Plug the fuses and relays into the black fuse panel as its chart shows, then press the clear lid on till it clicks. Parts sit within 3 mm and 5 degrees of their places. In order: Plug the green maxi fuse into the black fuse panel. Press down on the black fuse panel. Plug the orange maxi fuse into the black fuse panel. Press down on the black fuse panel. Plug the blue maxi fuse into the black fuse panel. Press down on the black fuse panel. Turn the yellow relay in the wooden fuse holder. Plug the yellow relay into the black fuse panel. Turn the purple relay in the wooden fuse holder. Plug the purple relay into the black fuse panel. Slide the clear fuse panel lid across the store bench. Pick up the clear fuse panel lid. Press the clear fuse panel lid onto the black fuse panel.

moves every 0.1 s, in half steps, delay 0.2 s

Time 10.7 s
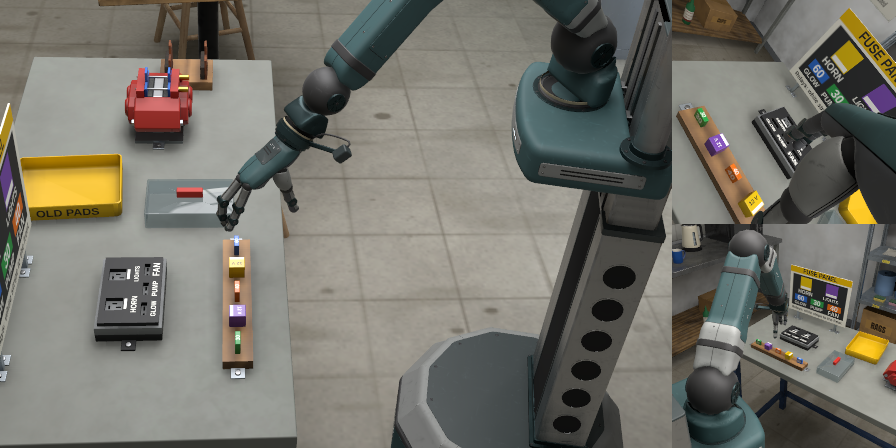C540 R487762555500600500410500455096t515488623i521606624m504606625e571651601

hold
B495500506
B483500521
R504498498 B468499540
R508496496 B456498555
R507496498 B452497560
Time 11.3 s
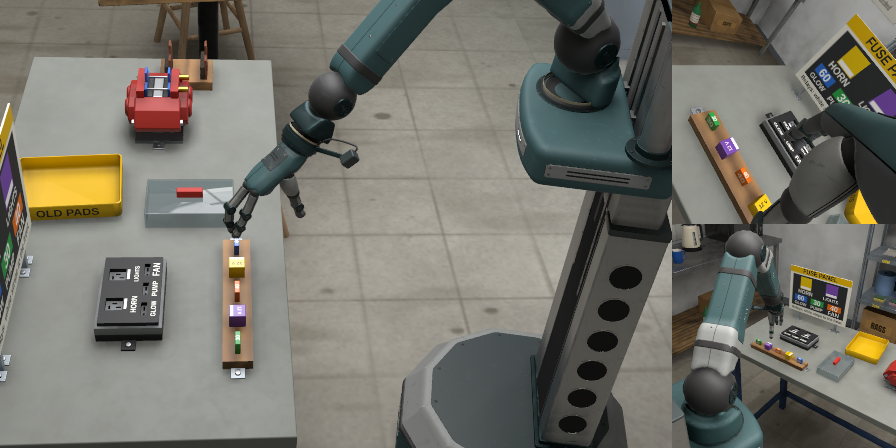C540 R496762547500600500413500451096t515488623i521606624m504606625e578651596

B456498553
B468499539
B483500520
B501500512
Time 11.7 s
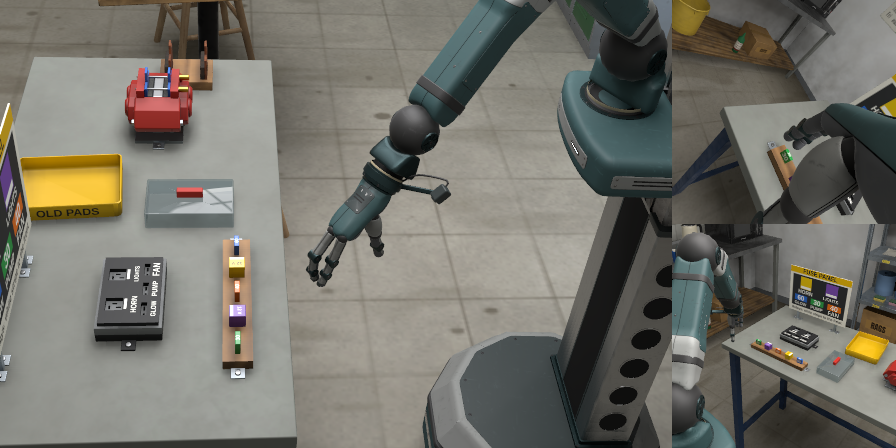C540 R526761526500600500421500439096t515488623i521606624m504606625e597651588

R493504502 B517500519
R496502499 B531501537
B541502554
R501500496 B549503563
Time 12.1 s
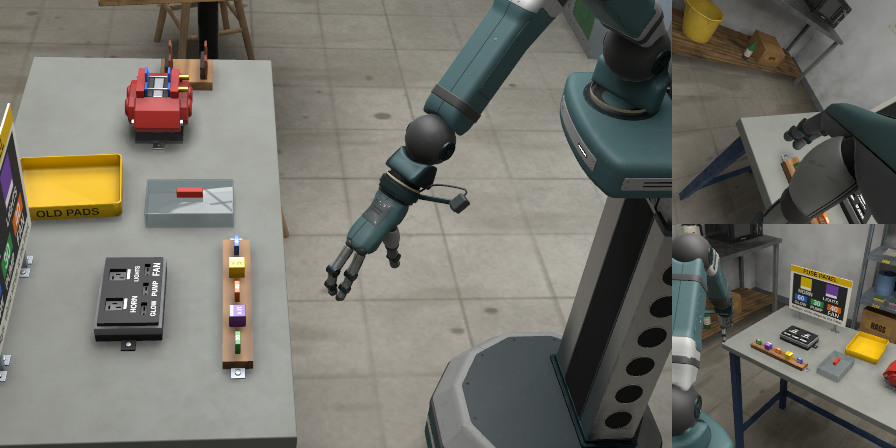C540 R530761516500600500425500433096t515488623i521606624m504606625e599651582

R501500498 B555503569
B556503571
B553503568
R503500500 B547503562
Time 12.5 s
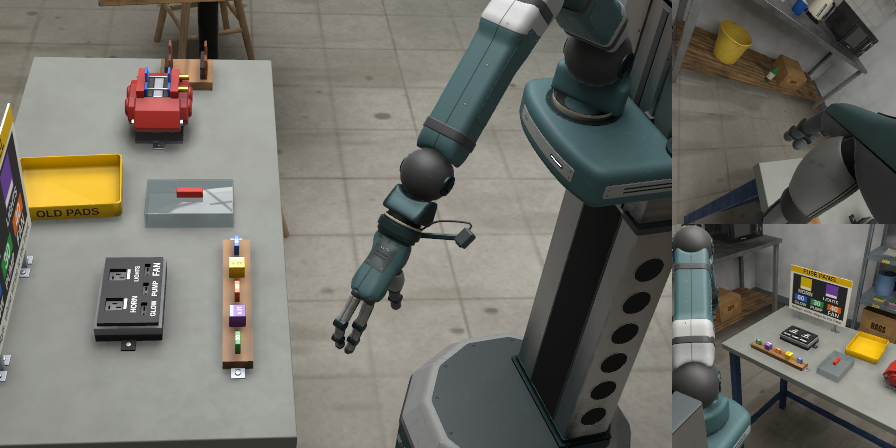C540 R532762488500600500440500420096t515488623i521606624m504606625e587651567

B537502548
B525501531
R500498503 B512500513
R499496504
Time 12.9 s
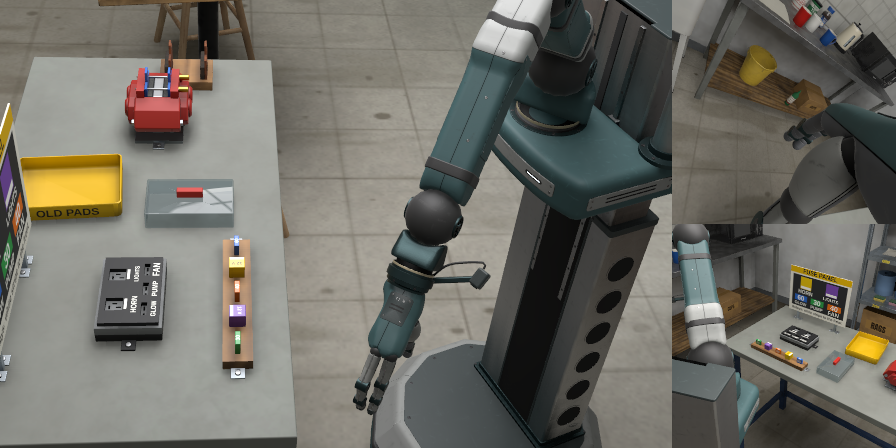C540 R537762468500600500452500412096t515488623i521606624m504606625e580651554

R500498503
hold
hold
hold
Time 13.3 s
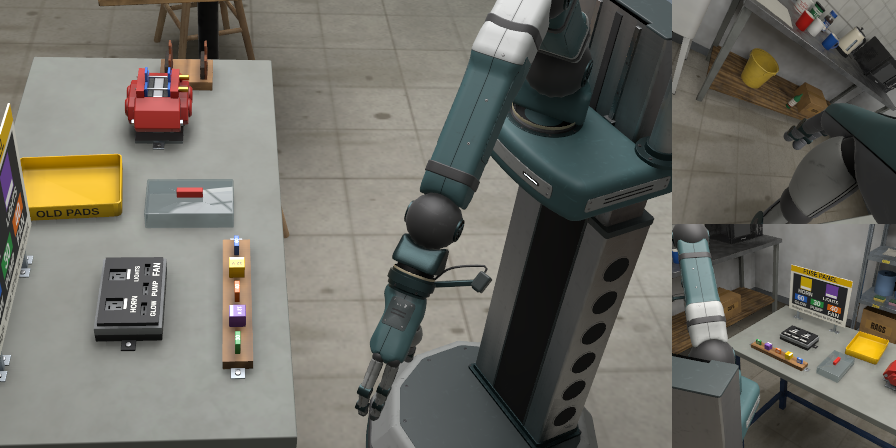C540 R537761468500600500452500412096t515488623i521606624m504606625e580651553

hold
R487502513498504499500t500504501i500496501m500495500
R470506527498510499500t500512501i500488501m500488500
R450508550498518496500t500510501i500486501m500488500
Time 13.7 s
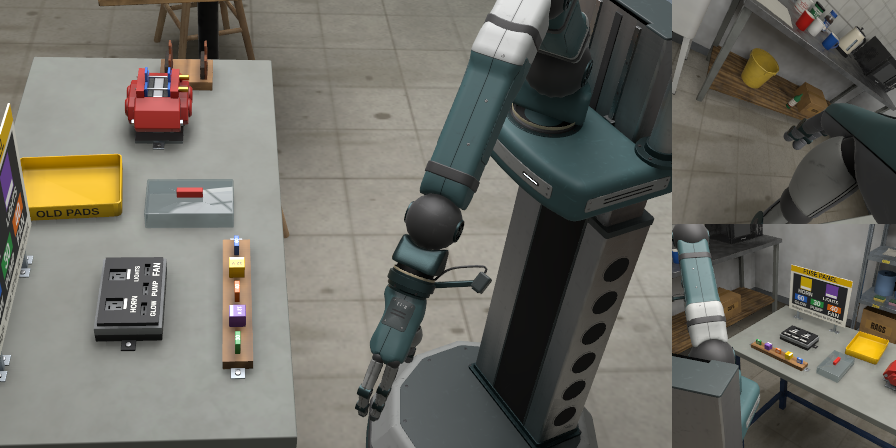C540 R537762468500600500452500412096t515488623i521605624m504606625e580651553

R436510564497526495500t500512500i500489500m500488500
R427514572494530495500t500511500i500489500m500488500
R424516575494530495500t500512500i500489500m500488500
R424516575495528496500t500512500i500489500m500488500
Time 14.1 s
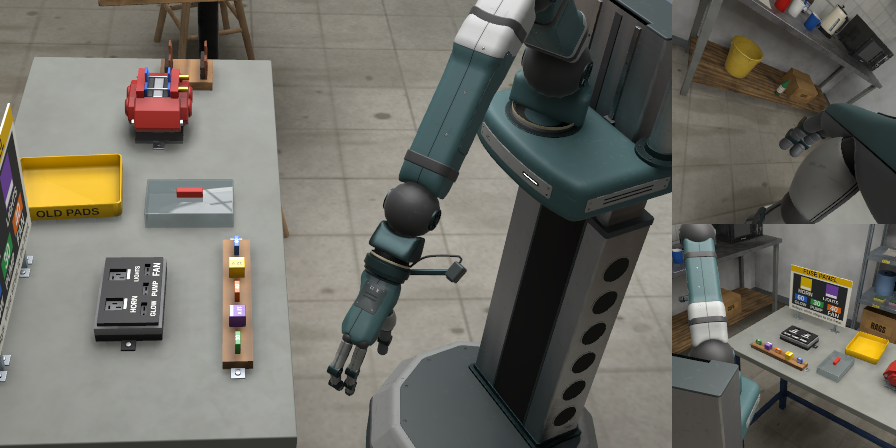C540 R525764480503600497438499422070t515504624i521588626m504589625e575650558

R424516572495528496500t500511500i500489500m500488500
R427518572497528495500t500510500i500488500m500488500
R427518572495528496500t500509500i500488500m500488500
R428520571495528496500t500509500i500494500m500495500
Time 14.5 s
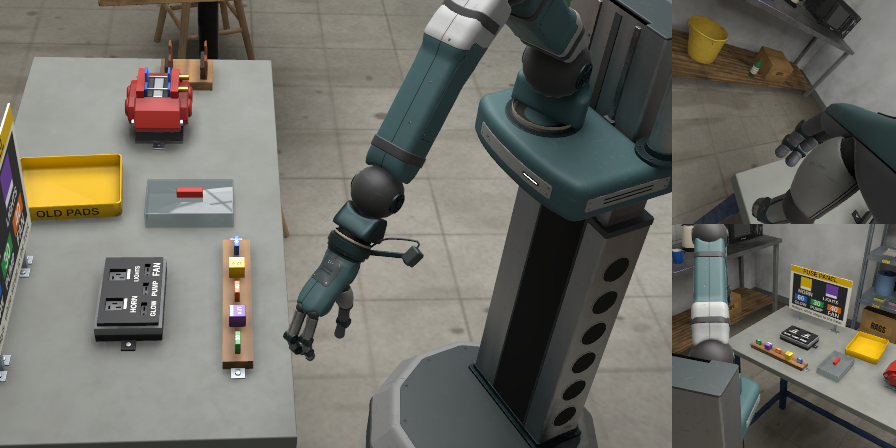C540 R510767494505600492423499436041t515517625i521574626m504574625e568651563

R431522570495526496500t500508500i500496500m500495500
R432522569494526498500t501510498i500491498m500495499
R433520567494526498500t500503500i500498500m500498500
R436520564494524498500t501511497i500492498m500496499
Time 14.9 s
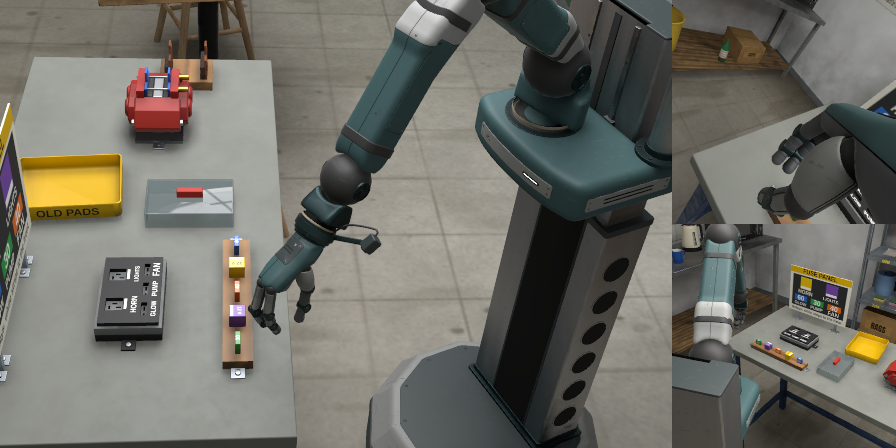C540 R496772508506599487412499452022t515528624i521565625m504566625e561653567

R438520561496522499500t499498501i500503501m500501501
R452518551497518498500m500501500
R464512538498514499500i500505501
R480506522
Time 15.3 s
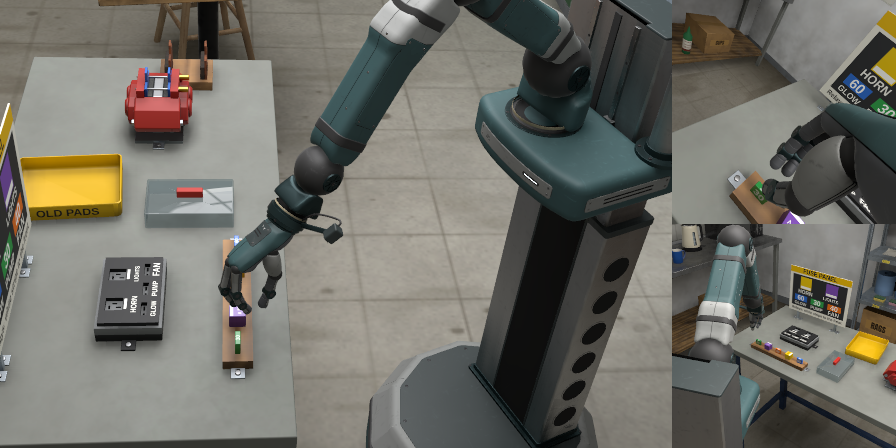C540 R486775518505598483406499466016t516532624i521562625m504564625e556655570

hold
R499500502500500500500
hold
R500502500
R498514496500498500500
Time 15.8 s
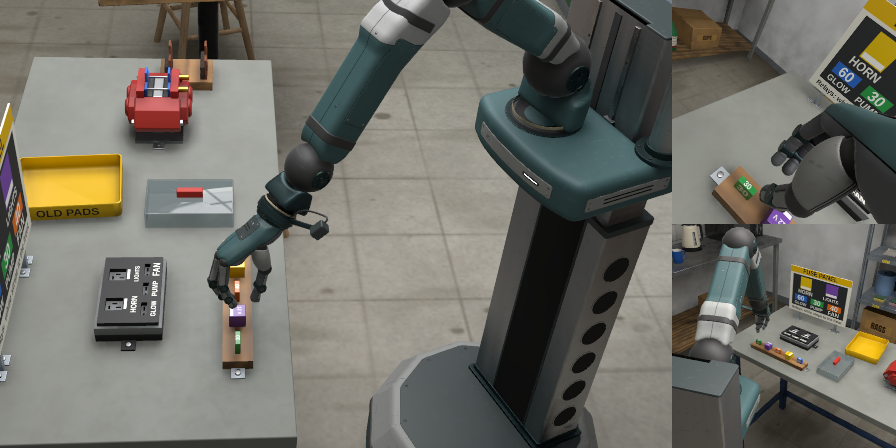C540 R482777522505598482405499470022t515528625i521565626m504565625e553657572

R494530488502496501500
R492548481502496501500
R493560479502496501500
R497560485502496501500
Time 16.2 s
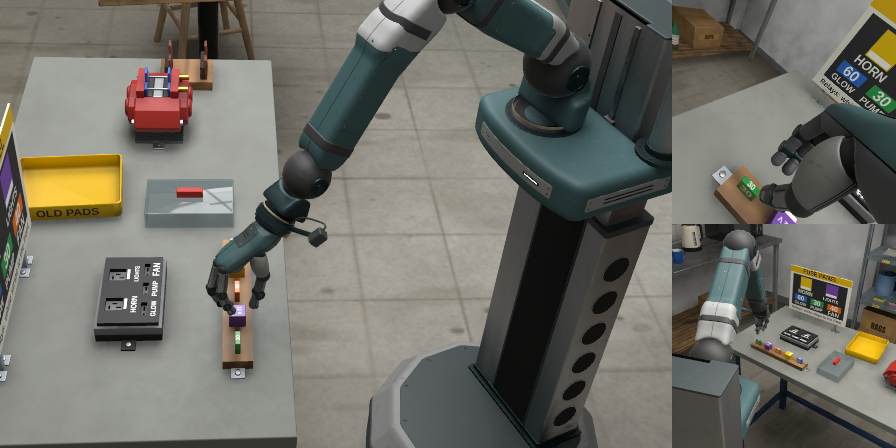C540 R481782520505598483405499468022t515528625i521565626m504565625e550662570

R499554492
R498542496
R500534500
R500518500
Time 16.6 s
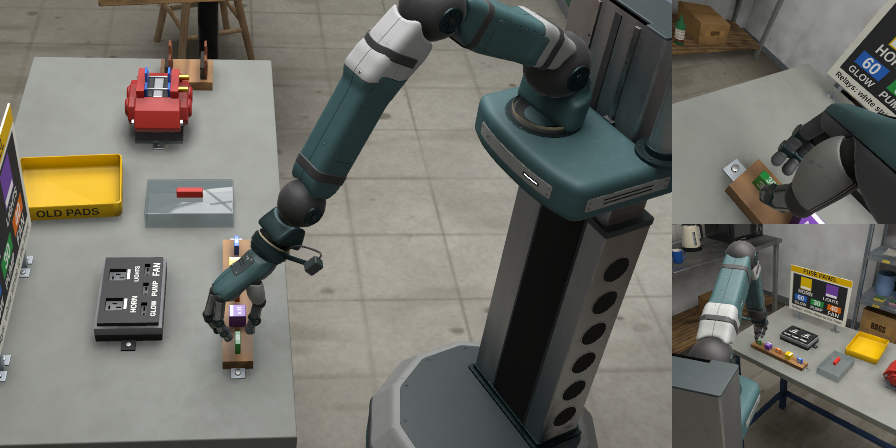C540 R481793517505599484406499466022t515528625i521565626m504565625e547668567

hold
R500500500
hold
Rt500506500i500494500m500495500
hold
Rt500506500i500494500m500495500
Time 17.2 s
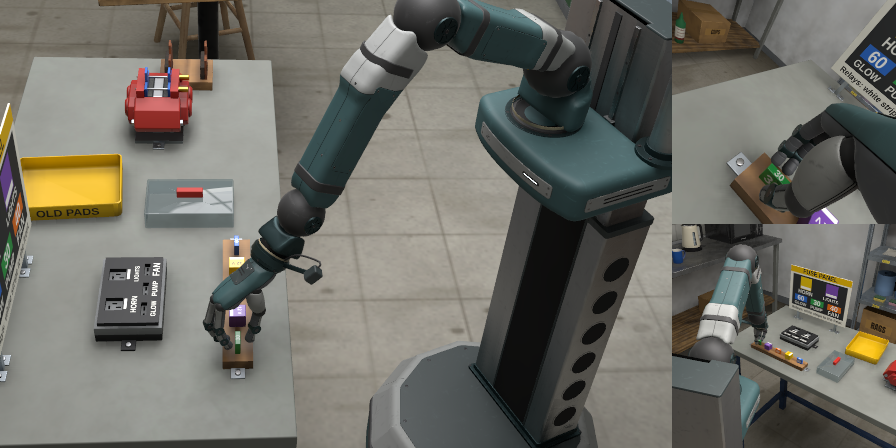C540 R480796517505599484406499466022t515528625i521565626m504565625e545672565

Rt500506500i500494500m500495500
Rt500505500i500494500m500495500
Ri500497500m500495500
Rt500500499i500499499m500495500
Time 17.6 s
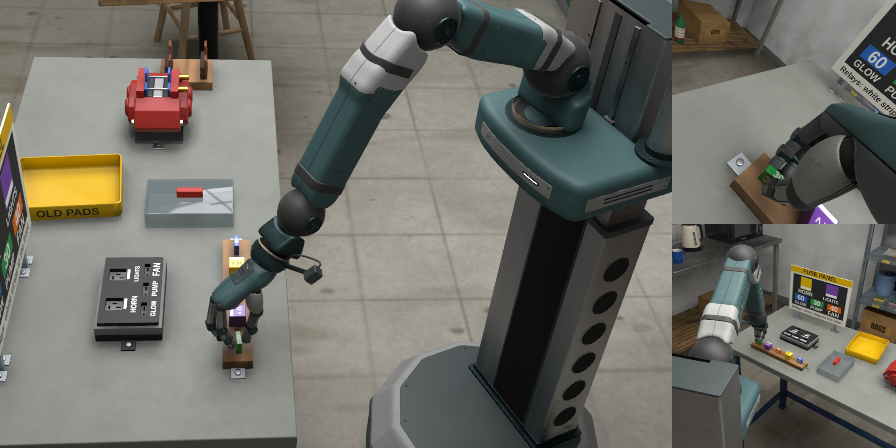C540 R480796517505599484406499466009t515535625i521559626m504559625e545672565

Rm500497500
Rt501510497i499492498m500499499
Rt502518495i499488497m500498498
R500496500t502523492i499485494m500496497
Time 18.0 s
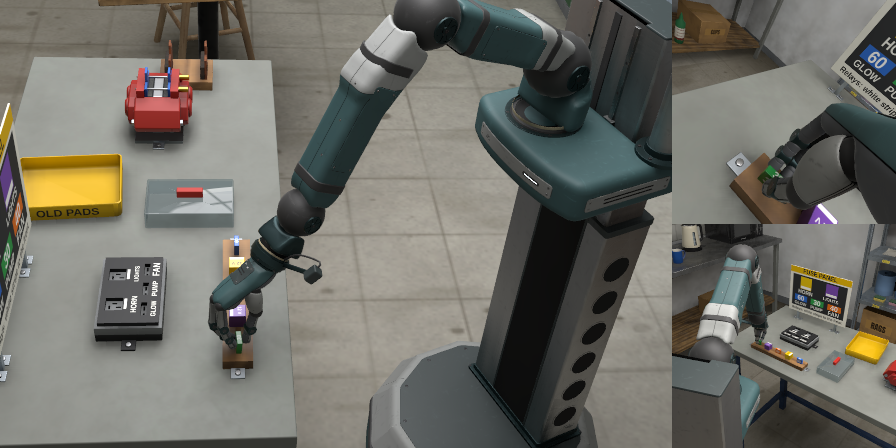C540 R480796517505599484406499466007t515534625i521557626m504554626e545672565

R500482500t502520493i499484494m500494497
R499464502
R489448507500502500500
R475442516500504500500
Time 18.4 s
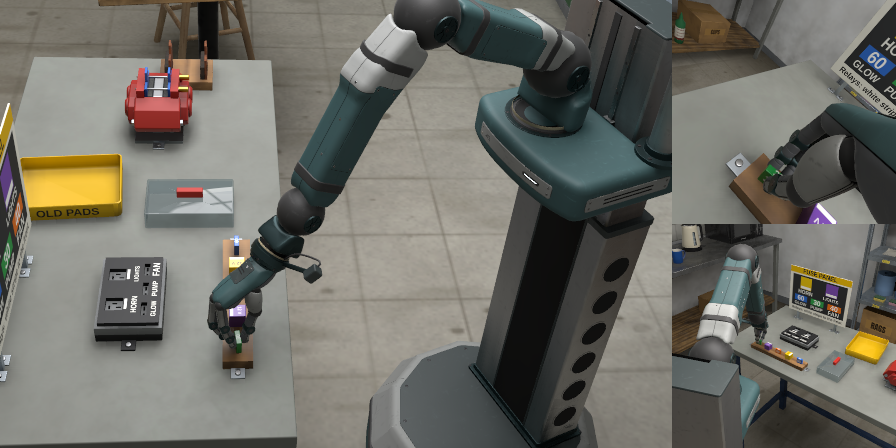C540 R480795517505599484406499466003t515537625i521557626m504555625e546671566

R451456530503506500500
R428472545503510500500
R413488554503512500500
R405494557504512501500
